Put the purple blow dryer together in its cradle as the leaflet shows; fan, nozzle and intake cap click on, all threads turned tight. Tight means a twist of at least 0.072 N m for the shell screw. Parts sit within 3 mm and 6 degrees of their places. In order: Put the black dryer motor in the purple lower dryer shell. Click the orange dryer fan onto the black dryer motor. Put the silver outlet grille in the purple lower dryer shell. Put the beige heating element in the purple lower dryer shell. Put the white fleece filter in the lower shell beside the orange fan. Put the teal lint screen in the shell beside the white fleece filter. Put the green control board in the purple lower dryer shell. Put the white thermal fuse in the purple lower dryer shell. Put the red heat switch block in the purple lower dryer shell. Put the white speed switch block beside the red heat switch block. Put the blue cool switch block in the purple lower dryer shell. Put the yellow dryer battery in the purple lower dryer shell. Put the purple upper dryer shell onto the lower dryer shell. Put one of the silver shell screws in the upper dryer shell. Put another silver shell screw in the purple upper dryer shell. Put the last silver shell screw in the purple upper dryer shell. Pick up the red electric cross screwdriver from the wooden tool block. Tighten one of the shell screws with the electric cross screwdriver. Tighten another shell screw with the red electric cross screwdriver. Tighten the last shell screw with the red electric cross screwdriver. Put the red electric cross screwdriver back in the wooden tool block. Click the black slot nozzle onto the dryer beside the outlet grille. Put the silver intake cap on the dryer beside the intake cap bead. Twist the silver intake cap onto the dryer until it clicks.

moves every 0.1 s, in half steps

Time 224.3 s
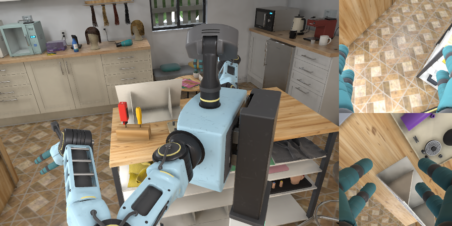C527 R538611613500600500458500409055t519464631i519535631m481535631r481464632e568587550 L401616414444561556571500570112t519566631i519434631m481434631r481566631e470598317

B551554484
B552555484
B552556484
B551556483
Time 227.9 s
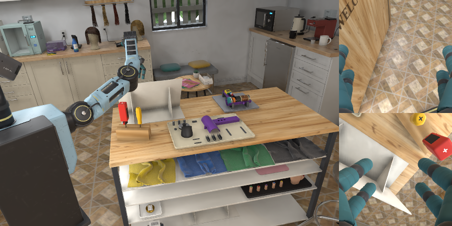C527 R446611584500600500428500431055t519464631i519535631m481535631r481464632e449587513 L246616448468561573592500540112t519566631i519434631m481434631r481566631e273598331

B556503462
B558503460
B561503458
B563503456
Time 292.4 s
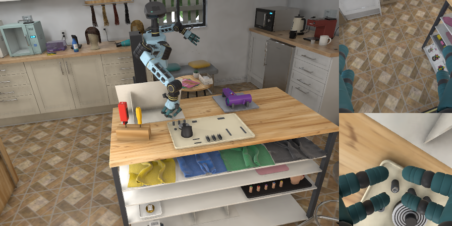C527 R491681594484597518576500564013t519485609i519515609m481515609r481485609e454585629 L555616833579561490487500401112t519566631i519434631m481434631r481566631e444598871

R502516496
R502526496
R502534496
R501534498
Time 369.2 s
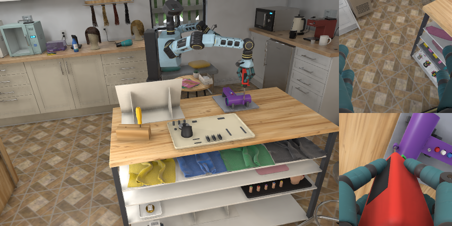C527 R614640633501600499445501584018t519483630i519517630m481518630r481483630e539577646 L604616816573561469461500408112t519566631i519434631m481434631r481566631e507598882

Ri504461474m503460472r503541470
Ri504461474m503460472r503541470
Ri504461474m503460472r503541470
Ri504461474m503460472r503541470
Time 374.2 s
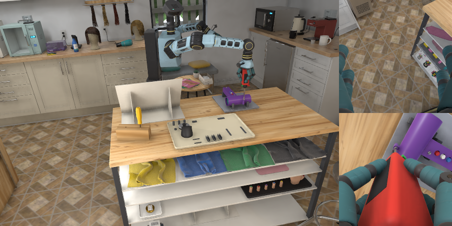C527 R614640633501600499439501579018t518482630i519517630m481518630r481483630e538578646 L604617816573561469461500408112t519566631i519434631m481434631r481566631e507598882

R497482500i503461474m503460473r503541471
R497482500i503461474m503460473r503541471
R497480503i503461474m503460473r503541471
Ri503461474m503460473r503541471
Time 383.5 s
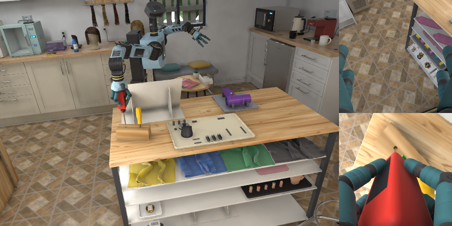C527 R425639563499600501577501564018t519483630i519517630m481518630r481483630e423584639 L572616810573561469461500408112t519566631i519434631m481434631r481566631e476598877

R501510501i503461474m503460473r503541471
R501514501i503461474m503460473r503541471
R501514501i503461474m503460473r503541471
R500516503i503461474m503460473r503541471
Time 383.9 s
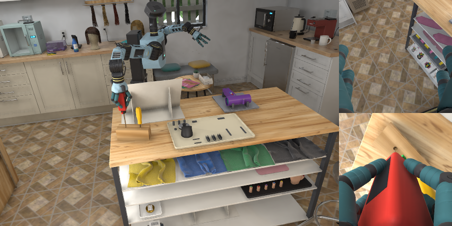C527 R426641563499600501577500564018t519483630i519517630m481518630r481483630e422585639 L572616810573561469461500408112t519566631i519434631m481434631r481566631e476598877

R500518503i503461474m503460473r503541471
R500522503i503461474m503460473r503541471
R500528503i503461474m503460473r503541471
R500534503i503461474m503460473r503541471
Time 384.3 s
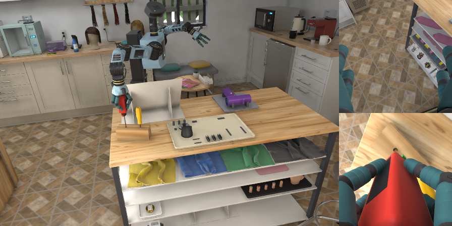C527 R426645563499600501577500564018t519483630i519517630m481518630r481483630e422587639 L572616810573561469461500408112t519566631i519434631m481434631r481566631e476598877

R500538503i503461474m503460473r503541471
R500540503i503461474m503460473r503541471
R500538503i503461474m503460473r503541471
R500534503i503461474m503460473r503541471
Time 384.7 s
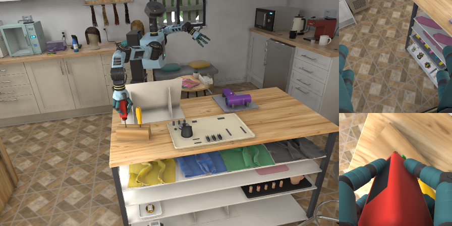C527 R425652563499600501577500564018t519483630i519517630m481518630r481483630e421589638 L572616810573561469461500408112t519566631i519434631m481434631r481566631e476598877

R500526503i503461474m503460473r503541471
R500518503i503461474m503460473r503541471
Ri503461473m503460473r503541471
Ri503461473m503460473r503541471
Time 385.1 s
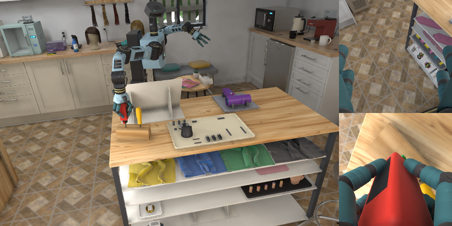C527 R425657563499600501577501564018t519483630i519517630m481518630r481483630e421591638 L572616810573561469461500408112t519566631i519434631m481434631r481566631e476598877

Ri503461473m503460473r503541471
Ri503461474m503460473r503541471
Ri503461474m503460473r503541471
Ri503461473m503460473r503541471
R500498503i503461473m503460473r503541471
R500500503i503461473m503460473r503541471
R500502503i503461473m503460473r503541471
R500504503i503461473m503460473r503541471
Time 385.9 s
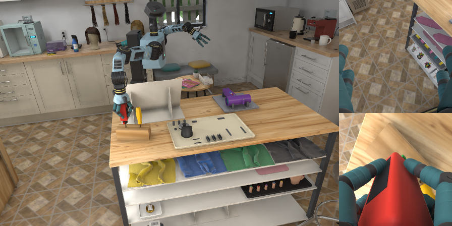C527 R425657563499600501577501564018t519483630i519517630m481518630r481483630e421591638 L572616810573561469461500408112t519566631i519434631m481434631r481566631e476598877

Ri503461473m503460473r503541471
R500500503i503461473m503460473r503541471
R500496503i503461473m503460473r503541471
Ri503461473m503460473r503541471
Ri503461473m503460473r503541471
Ri503461473m503460473r503541471
Ri503461473m503460473r503541471
Ri503461473m503460473r503541471
R500498503t499517493i502472485m502471485r502529484
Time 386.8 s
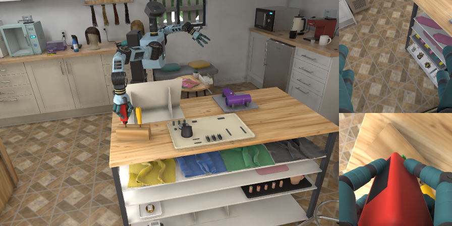C527 R425658563499600501577501564018t519483630i519517630m481518630r481483630e421591638 L572616810573561469461500408112t519566631i519434631m481434631r481566631e476598877

Rt500504499i501493498m501493498r501508498
Rt500499500i500502500m500502500r500499500
Rt500497500i500503500m500503500r500497500
Rt499493500i500506500m500506500r500494500
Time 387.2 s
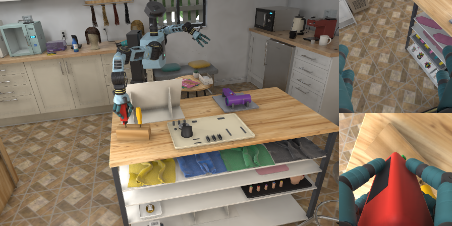C527 R425657563499600501577501564024t519480630i519521630m481521630r481480630e421591638 L572616810573561469461500408112t519566631i519434631m481434631r481566631e476598877

Rt499489500i500510500m500511500r500489500
Rt499488500i500512500m500512500r500488500
Rt500494501i500506501m500506501r500493501
Rt500499501r500498501
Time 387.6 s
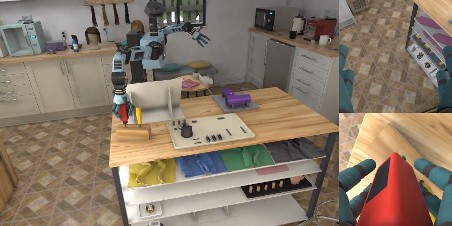C527 R425658563499600501577501564045t518469631i519531631m481531631r481469631e421591638 L572616810573561469461500408112t519566631i519434631m481434631r481566631e476598877

Rm500499501
Rr500501500
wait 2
R501482501
R501466501
R500448503
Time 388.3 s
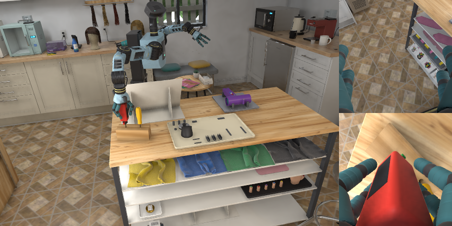C527 R426656563499600501577501564044t518470631i519530631m481530631r481470631e421590638 L572616810573561469461500408112t519566631i519434631m481434631r481566631e476598877

R499438501
R499424501
R499412501
R500402503
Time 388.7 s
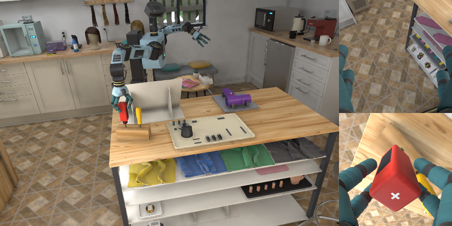C527 R425644563499600501577501564044t518470631i519530631m481530631r481470631e422586639 L572616810573561469461500408112t519566631i519434631m481434631r481566631e476598877

R500402503
R501428501
R501458501
hold
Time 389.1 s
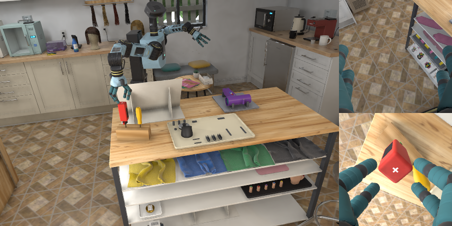C527 R425632563499600500577501564044t518470631i519530631m481530631r481470631e424581639 L572616810573561469461500408112t519566631i519434631m481434631r481566631e476598877

hold
hold
hold
R552492501493484487500t500497500i500503500m500503500r500497500
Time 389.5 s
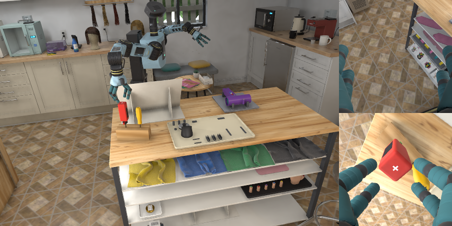C527 R426631563499600501577500564044t518470631i519530631m481530631r481470631e424581639 L572616810573561469461500408112t519566631i519434631m481434631r481566631e476598877

R603486501487468473500e482508510
R646482501483456463500e482516507
R661482499481452459500
R667492499481450459500
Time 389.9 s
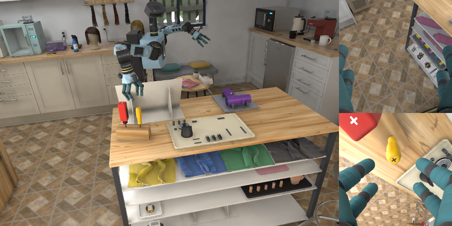C527 R448629562518598494560494580050t518467631i519533631m481532631r481467631e422582640 L572616810573561469461500408112t519566631i519434631m481434631r481566631e476598877

R667508496480450458500
R661536496483452458500
R653562496483454460500
R644586496484456462500e521572470
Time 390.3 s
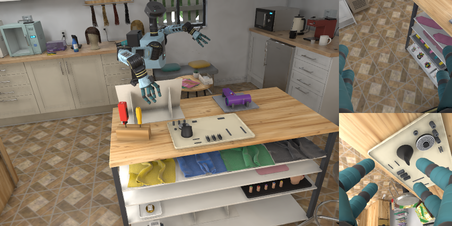C527 R474635561540591493535492593050t518467631i519533631m481532631r481467631e424589637 L572616810573561469461500408112t519566631i519434631m481434631r481566631e476598877

R636600496484458465500e528578469
R633608496484460465500
R630610497484462468500
R626612498484464468500
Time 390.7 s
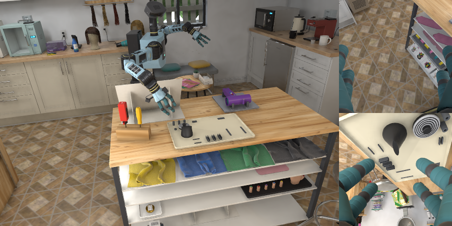C527 R496653560557582497512495599050t518467631i519533631m481533631r481467631e429601631 L572616810573561469461500408112t519566631i519434631m481434631r481566631e476598877

R616610497486468472500
R583602498487476479500
R549586498
R520558500494494494500
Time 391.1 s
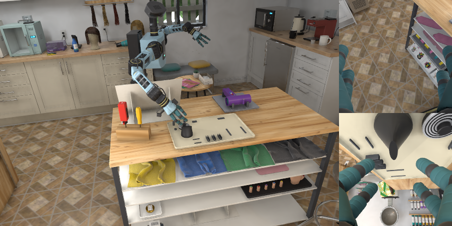C527 R509669560566575501499500600050t518467631i519533631m481533631r481467631e440609627 L573616810573561469461500408112t519566631i519434631m481434631r481566631e476598877

hold
hold
hold
hold
hold
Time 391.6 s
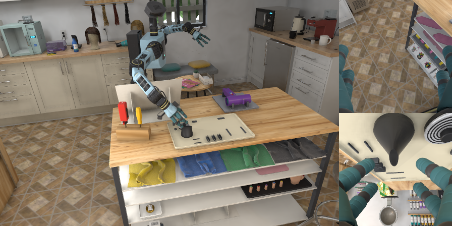C527 R510671560567574501498501600050t518467631i519533631m481533631r481467631e441610626 L572616810573561469461500408112t519566631i519434631m481434631r481566631e476598877

hold
hold
hold
R497500500
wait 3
R499510501
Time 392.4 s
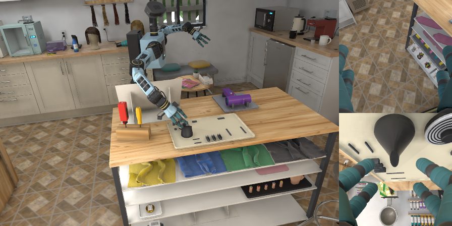C527 R509671560567574501498501600050t518467631i519533631m481533631r481467631e441610626 L572616810573561469461500408112t519566631i519434631m481434631r481566631e476598877

R497524500
R497538497
R497544497
R499546499e518522498
